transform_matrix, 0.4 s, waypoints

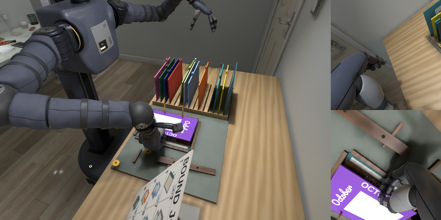R 476 -276 50, 4 86 -51, -2 -51 -86, 6, tips 15 36 124, 23 57 125, 7 57 126, -9 40 59, -19 35 60. L 514 325 249, 0 0 -100, -100 0 0, 96, tips 15 12 123, 21 -106 124, 4 -106 125, -12 -107 122, -28 -104 102. Base. Camera 634 -723 578, -23 72 -65, 96 29 -2
right matrix: 0.999 -0.024 0.043 0.476 -0.049 -0.513 0.857 -0.276 0.001 -0.858 -0.514 0.050; gripper: 0.006; thumb: 0.015 0.036 0.124; index: 0.023 0.057 0.125; middle: 0.007 0.057 0.126; ring: -0.009 0.040 0.059; little: -0.019 0.035 0.060
left matrix: 0.000 -1.000 -0.001 0.514 -1.000 0.000 0.000 0.325 0.000 0.001 -1.000 0.249; gripper: 0.096; thumb: 0.015 0.012 0.123; index: 0.021 -0.106 0.124; middle: 0.004 -0.106 0.125; ring: -0.012 -0.107 0.122; little: -0.028 -0.104 0.102
base: 0.000 0.000 0.000

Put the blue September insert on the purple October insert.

right matrix: 0.999 -0.024 0.043 0.475 -0.049 -0.528 0.848 -0.295 0.002 -0.849 -0.528 0.063; index: 0.023 0.058 0.125; middle: 0.007 0.058 0.125; little: -0.019 0.036 0.060
left matrix: 0.000 -1.000 0.000 0.514 -1.000 0.000 0.000 0.325 0.000 0.000 -1.000 0.249
